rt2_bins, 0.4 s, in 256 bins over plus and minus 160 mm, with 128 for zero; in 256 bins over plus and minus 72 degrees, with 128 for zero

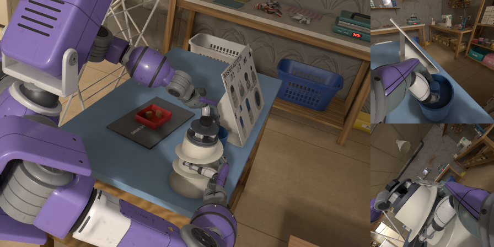R 571 104 115, -24 97 -2, 97 24 10, 96, tips 14 -13 122, 21 104 125, 4 101 126, -13 117 116. L 687 253 112, 27 -42 -87, -84 -54 0, 20, tips 15 -22 124, 16 -70 126, 6 -44 74, -10 -41 66. Base. Camera 37 -702 807, 42 75 -52, 91 -39 17

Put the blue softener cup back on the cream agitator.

0 128 128 128 128 128 128 27 128 128 129 128 128 128 128 128 128 128 128 128 128 127 127 128 128 128 254 128 121 127 128 136 127 128 128 128 128 128 128 128 128 128
